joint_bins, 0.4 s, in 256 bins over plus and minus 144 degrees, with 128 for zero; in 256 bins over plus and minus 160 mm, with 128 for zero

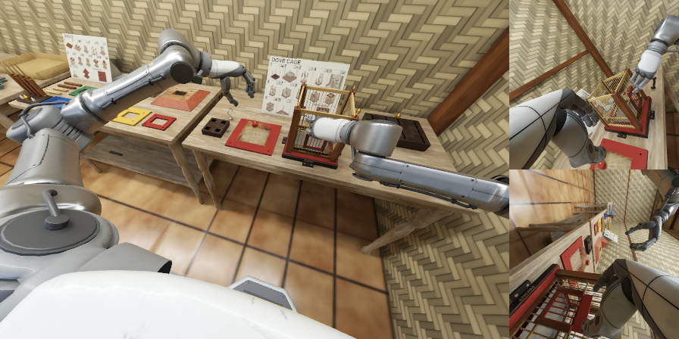R joints 65 54 -75 119 18 -39 5, 680 -48 193, 80 0 -60, 4 100 5, 36, tips 13 15 134, 16 87 136, 7 47 80, -11 44 72. L joints 47 70 -29 118 80 -52 10, 659 240 292, 24 -24 -94, -67 66 -34, 44, tips 14 -20 134, 25 -80 136, 6 -81 135, -11 -82 131. Torso joints 671. Base. Camera 129 25 586, 61 20 -77, 31 -95 0

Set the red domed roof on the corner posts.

128 128 128 129 128 127 128 87 128 128 128 128 128 128 128 128 128 128 128 128 128 128 128 128 128 128 128 110 128 128 128 128 128 128 128 128 128 128 128 128 128 128 128 128
